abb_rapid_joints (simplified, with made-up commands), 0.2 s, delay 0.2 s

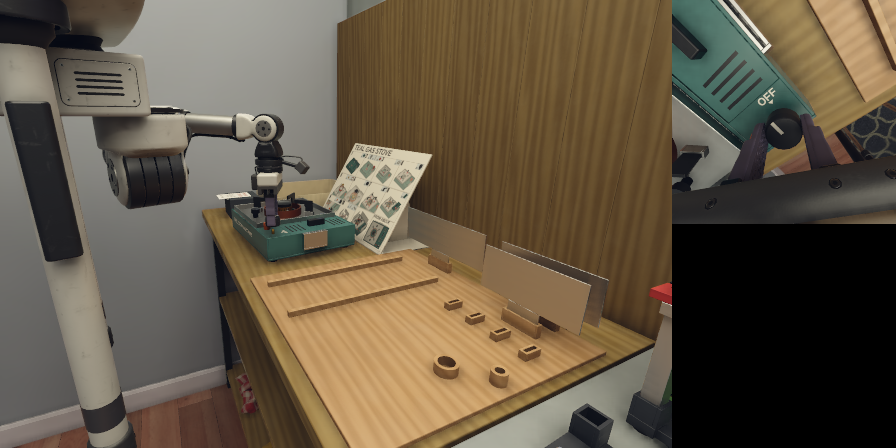R joints -96 102 82 138 76 86 -9, 528 133 960, 0 -1 -100, -56 -83 1, 36. Torso joints 637. Base. Camera 139 -685 1217, 56 78 -29, 81 -58 1
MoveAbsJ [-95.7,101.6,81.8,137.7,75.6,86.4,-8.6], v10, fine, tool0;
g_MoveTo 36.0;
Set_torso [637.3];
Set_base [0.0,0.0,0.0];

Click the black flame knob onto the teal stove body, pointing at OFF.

MoveAbsJ [-95.2,101.6,83.2,138.3,77.1,85.9,-9.5], v30, fine, tool0;
g_MoveTo 0.0;
Set_base [-0.2,0.2,0.0];
